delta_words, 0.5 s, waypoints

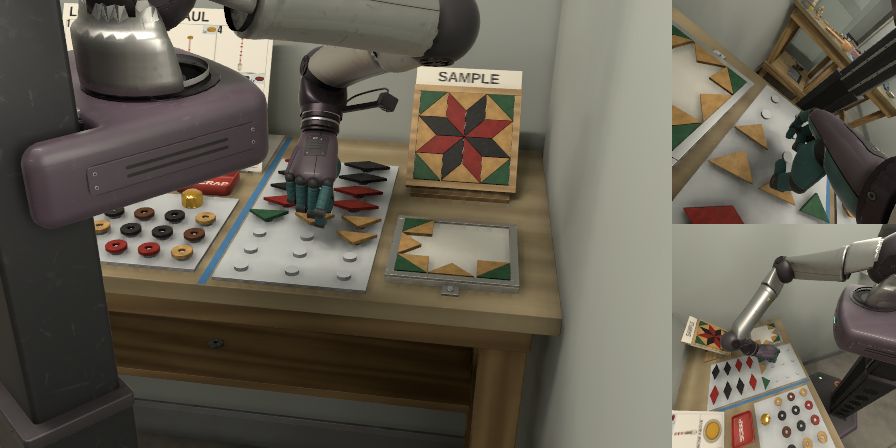R -19 581 1121, 0 100 -3, -15 -3 -99, 22, tips 16 21 107, 17 72 108, 6 43 74, -10 40 66, -22 39 60. Base. Camera 608, 0 46 89, 100 0 0

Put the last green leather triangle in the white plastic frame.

R left 95 down 3 away 58 tipaway 1 cw 3 close 1t500500500i500500500m500500500r500500500l500500500 B500500500
